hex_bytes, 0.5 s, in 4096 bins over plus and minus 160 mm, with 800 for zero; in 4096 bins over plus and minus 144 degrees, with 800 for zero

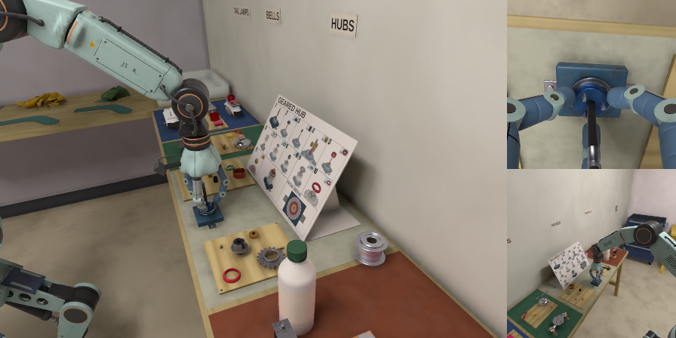R -141 443 655, -1 100 2, 12 -2 99, 34, tips 0 -26 147, 21 12 146, -22 12 146. Base. Camera 490, -3 48 87, 100 6 0

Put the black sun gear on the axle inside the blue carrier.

81E86140B8027FA77DD5180084C7F07C17D57F283A7DE7F5800800800
